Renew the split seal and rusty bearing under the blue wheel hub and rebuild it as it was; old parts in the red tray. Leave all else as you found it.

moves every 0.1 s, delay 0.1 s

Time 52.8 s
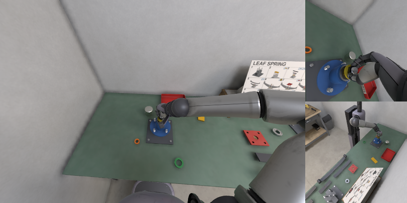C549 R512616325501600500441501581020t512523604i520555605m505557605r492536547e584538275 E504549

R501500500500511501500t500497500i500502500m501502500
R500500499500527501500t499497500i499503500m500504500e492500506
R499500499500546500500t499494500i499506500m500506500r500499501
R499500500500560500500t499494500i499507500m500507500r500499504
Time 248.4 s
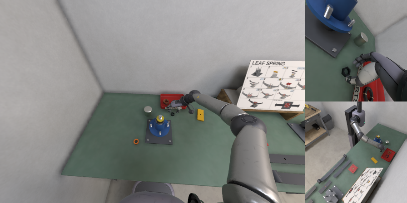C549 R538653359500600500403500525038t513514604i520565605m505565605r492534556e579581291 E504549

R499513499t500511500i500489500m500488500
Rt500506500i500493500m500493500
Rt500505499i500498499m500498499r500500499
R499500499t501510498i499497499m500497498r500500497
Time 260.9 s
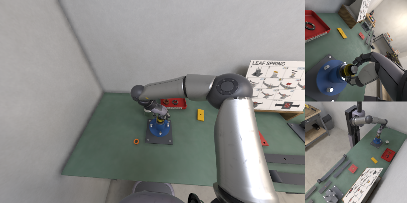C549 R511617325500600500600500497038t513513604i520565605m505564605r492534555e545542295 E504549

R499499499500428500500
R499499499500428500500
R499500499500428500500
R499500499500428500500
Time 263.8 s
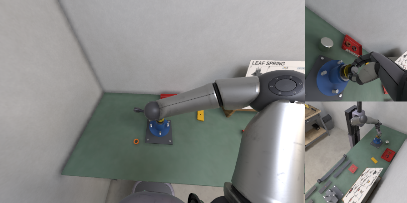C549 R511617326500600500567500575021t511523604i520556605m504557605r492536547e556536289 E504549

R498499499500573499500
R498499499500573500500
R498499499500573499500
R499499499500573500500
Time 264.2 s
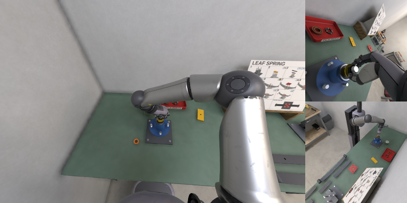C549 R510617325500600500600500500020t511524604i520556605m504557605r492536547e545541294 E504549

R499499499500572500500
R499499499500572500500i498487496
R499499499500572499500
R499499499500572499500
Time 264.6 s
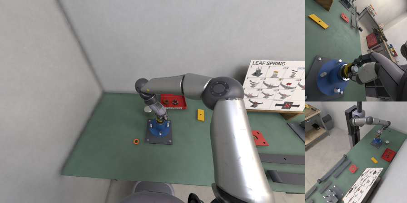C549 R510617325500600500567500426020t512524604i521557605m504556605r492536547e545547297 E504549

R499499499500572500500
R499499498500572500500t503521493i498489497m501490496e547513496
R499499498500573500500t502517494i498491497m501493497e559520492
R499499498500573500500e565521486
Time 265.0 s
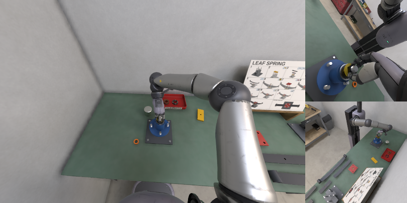C549 R510617325500600500490500401020t513523604i521557605m505555605r492536547e558552296 E504549

R499499498500573500500t502519493m500493497e562512478
R498499498500572500500t502520493i498490497m500492497
R498499498500572500500t503522492m500491497
R498499498500572500500t504525491i498489497m500490496
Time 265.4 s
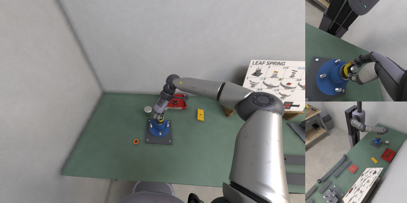C549 R510617325501600501419501441020t512523604i520556604m505556605r492536547e577553288 E504549

R497499498500572500500t504526490i498488497
R497499498500570501500
R497499498500558501500
R497499498500543501500t504520493i498492497m500492497
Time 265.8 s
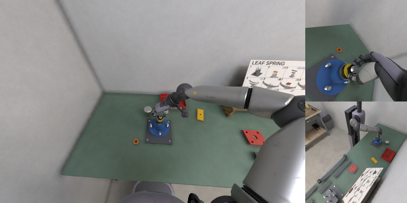C549 R510617326501600500402501519020t511523604i521555605m505555605r492536547e581540278 E504549

R497499499500525500500t502507498i499498499m500497499
R497499499501509499500t502499500i500501500m500501500
R498499499501493499500t502499500i501503500m500502500
R499499499500478499500t502499500i501505500m500504500
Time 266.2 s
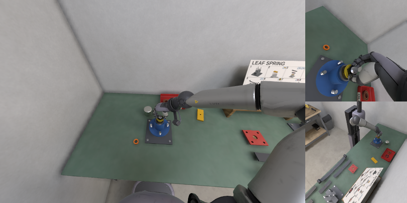C549 R510617325499600500411500546024t509519604i520555604m505556605r492536547e578533275 E504549

R499500499500459499500t503498500i500506500m500505500e522546516
R500500500500443499500t503495500i500506501m500507500r500499504
R500500501500432500500t503495500i499505501
R500499501500427500500t501497501r500500505
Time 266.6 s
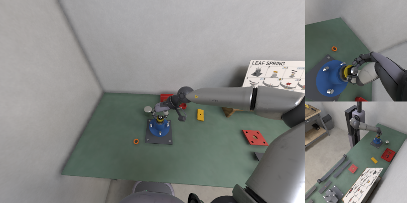C549 R510617325501600500400501500034t512515604i521562605m505562605r492535549e582548283 E504549

R499499500500426501500r500499505
R499499499499425501500t500501500i500501500
R498499498499425500500m500500501r500499503
R499499498499425500500
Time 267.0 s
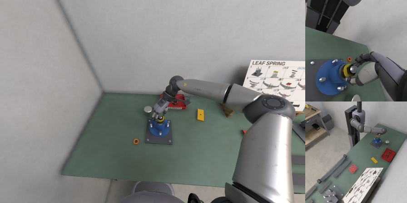C549 R510617326500600500434501425038t513514605i520564605m505564605r492534554e569556294 E504549

R499499498500426500500
R499499498500426500500
R499499499500426499500e457489507
R499499499500426499500e458473500
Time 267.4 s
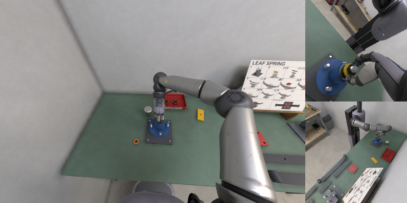C549 R510617325499600500514501401037t513514604i520564605m505564606r492534555e554557299 E504549

R499499499500426499500e463462493
R500499498500426499500e470458488
R500499498499426499500
R501499499499426499500
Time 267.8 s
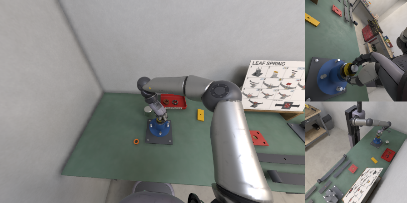C549 R510617325500600501584501445037t513514604i520564605m505564606r492534555e544545296 E504549

R500499499499426500500
R500499500499426500500
R500499499500426500500
R499499499500426500500
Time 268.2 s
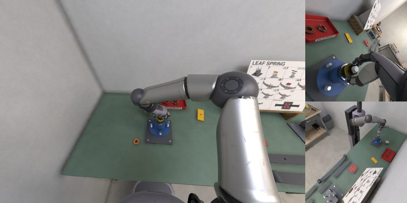C549 R510617325500600500596500528037t513514604i520564605m505564606r492534555e550538292 E504549

R499499499500426500500
R499499499500426500500
R499499499500427500500
R499499498500429500500t500504500i500496500m500495500
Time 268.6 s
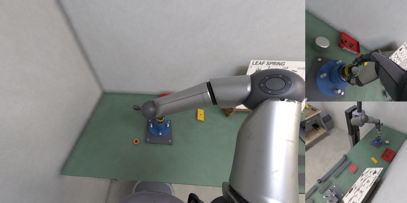C549 R510617326500600500542500591037t513514604i520564605m505564606r492534555e566535285 E504549

R499499499500441500500t500511500i500489500m500489500
R499499499501455500500t500507500i499497500m500496499
R499499500501473500500t500501500i500498500m500498499
Rt500502499i500498499m500496498
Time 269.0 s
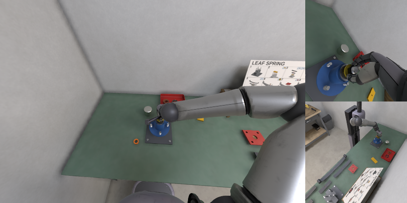C549 R510617325500600500478500597026t513520605i520558605m505559606r492534555e578537279 E504549

Rt501513496i499491498m500490497r500500499
Rt502520494i499488497m500488496r500500497
Rt501517496i499492498m500490497
Rt502519495i499492498m499490497
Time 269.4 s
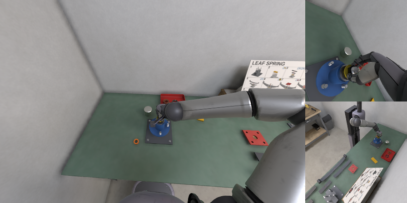C549 R510617325500600500471500596022t513521604i520555605m506557605r492534554e579537278 E504549

Rr500500498
Rr500500498
R499499499500506500500r500500498
R499499499500515500500
R498500499500531500500r500500498
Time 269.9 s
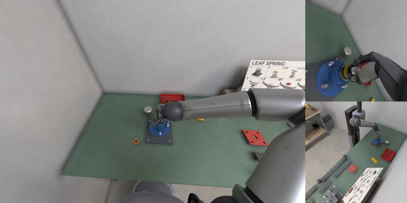C549 R510617325500600500474500597022t513522604i520555605m505557605r492534551e578537279 E504549

R498500500500549500500
R498500500500563500500
R499500499500571499500t502521493i499490497m500488495r500501498
R499500499500574499500t502523492i499489497m500487495
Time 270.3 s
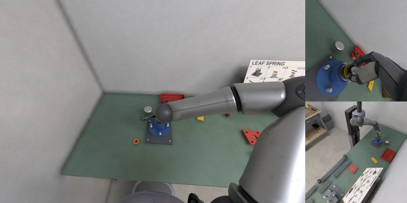C549 R510617326500600500519500598022t513522604i520555605m505557605r492534549e568535284 E504549

R499500499500574499500t503526490i498487496m500485494
R498500499501574499500m500486494r500501499
R498500499501574499500
R498500498500575500500
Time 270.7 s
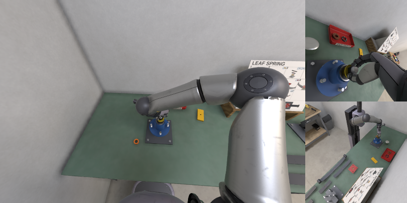C549 R511617326500600500591500541021t512522604i520555605m506557605r492535547e548537292 E504549

R498500498500575500500
R498500498500574500500
R498500499500574500500
R497500499500574500500
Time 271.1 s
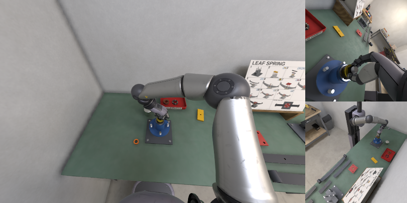C549 R511617325501600500590499457021t513522604i520555605m506557605r492536547e543544296 E504549

R497500499501574501500
R497500499501575500500
R497500499501575501500e538511499
R497500499500575501500e554520496
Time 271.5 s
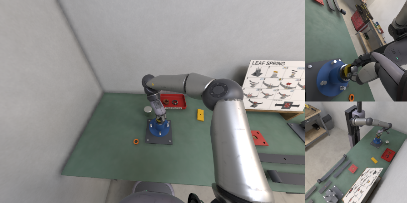C549 R510617325501600500527500404021t513522604i520555605m506557605r492536547e549549297 E504549

R498500500500575501500e564522490
R498500500500575501500e567520483
R498500500501575500500
R498500500501575500500e559501468
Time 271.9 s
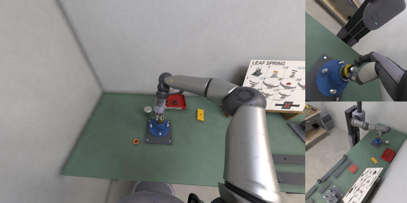C549 R510617325501600500445500416022t513522604i520555605m506557605r492536547e570554293 E504549

R498500500501575500500t502523492i499489497m499488496
R498500500501575501500t502521493i499491497m499489496r500501500
R498500500501575501500t502520494i499492498
R497500500500567501500t503523492i498491497m499488496
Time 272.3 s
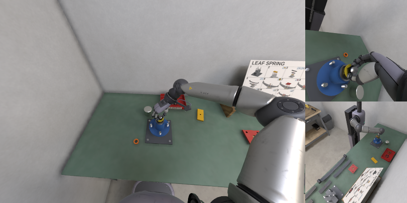C549 R510617325502600500401502487022t512521604i521554605m506557605r492536547e583548282 E504549

R498500500500554501500t504526490i498490497m499487495
R499500500500536501500t502514497i499495499m499493498
Rt501500500i501500500m501500500
R499500500500502500500t501499500i501502500m500502500
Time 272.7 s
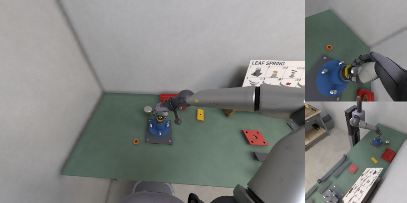C549 R510617325500600500410500544022t511520604i520554605m505556605r492537547e579533275 E504549

R499500500500487500500t501498500i500503500m500503500
R499500500500470500500t501497500i500504500m500504500
R500500501500453499500t501494499i500508500m500508500r500499502e518551519
R500500501500440499500t501495499i500507500m500508500r500498505
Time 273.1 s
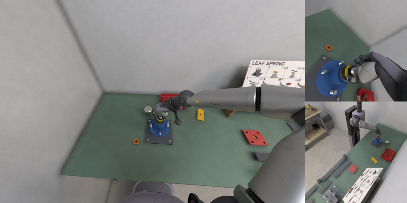C549 R510617325500600500404500528029t511517605i521557605m506560605r492537547e584544279 E504549

R500499501500433500500t501497500i499506500m500504500r500498505
R498499500499430501500t501500500r500498506
R498499499499428501500
R498499498499428501500
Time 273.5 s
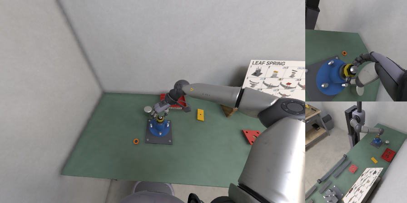C549 R510617326501600500411501455039t512513604i520564605m506565605r492534553e577556289 E504549

R499499498499428501500r500500502
R499499498499429500500r500500501
R499498499500429500500
R499498499500429500500
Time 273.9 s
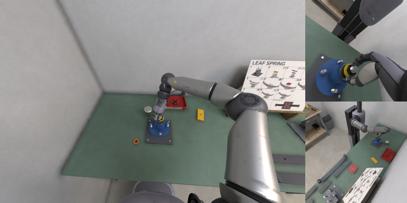C549 R510617325500600500473500404038t513514604i520564605m506565605r492534555e561559297 E504549

R499499499500429499500e458485506
R499499498500429499500e460472500
R499498499500429499500e463461493
R500498498499429499500e472461489
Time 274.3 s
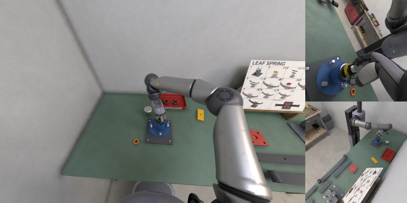C549 R510617325500600501553501415038t513514604i520564605m506565605r492534555e548552298 E504549

R501499499499429499500
R501499499499429499500
R500499499499429500500
R500499499500429500500
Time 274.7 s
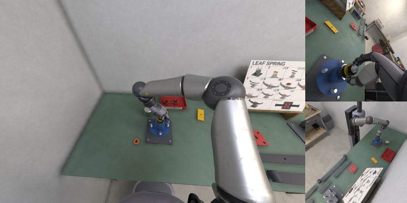C549 R511617325501600500598499481038t513514604i520564605m506565605r492534555e546542295 E504549

R499499499500430500500
R499499499500437500500t500508501i500493501m500492501
R499499499499450500500t500511501i500489501m500489501
R499499499500467500500t500508500i500492500m500491500
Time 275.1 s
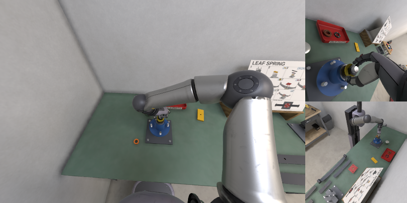C549 R510617326500600500583500555032t513517604i520562605m506562606r492534555e554537291 E504549

R499500499500482500500t500505499i500499499m499498499
Rt501513495i499496497m499494496r500500498
Rt502523491i499490496m499490494
Rt502523491i499488497m500488495r500500497
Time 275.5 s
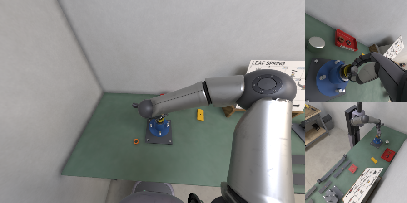C549 R510617325500600500569500573024t513523604i520558605m505560605r492534554e557536289 E504549

Rt502523492i499486497m500485495
Rt501519494i498487497m500489497r500500498
Rt501515496i499490498m500491498r500500498
R499499500500502500500r500500498
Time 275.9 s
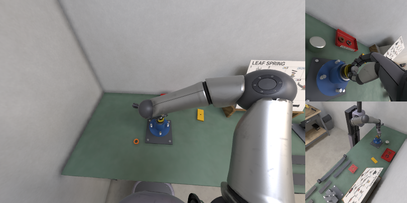C549 R510617325500600500569500572022t513523604i520557605m505558605r492534552e557536289 E504549

R499499499500511500500t501516495m500493497r500500498
R499499499500523500500r500500498
R498500500500542500500
R499499500500558500500
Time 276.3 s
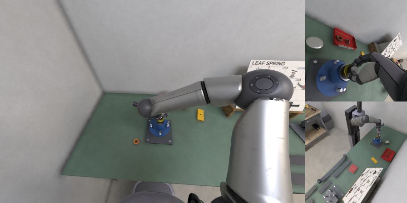C549 R510617325500600500576500565022t512523604i520557605m506558605r492534550e555537290 E504549

R499499499500569499500i498492498m499492498r500501498
R499500499500573499500
R499500498500575500500t504520493i498490497m499490497
R498500498500575500500t504522492i498488496m499488496r500501499
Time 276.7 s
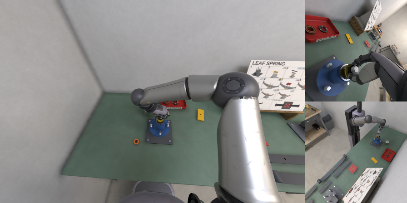C549 R511617325500600500599500487022t511523604i520557605m505558605r492535547e545543295 E504549

R498500498500575500500t504523492
R498500498500575500500r500501500
R498500498500575500500i499487496m500489496
R498500498500575500500
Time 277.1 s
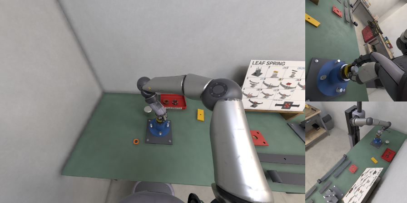C549 R510617325500600500554500416021t513523604i519557605m505558605r492536547e547549297 E504549

R498500499500576500500e543511496
R498500499500576500500e558518491
R498500499500576500500e566521485
R498500499500573500500e564514478
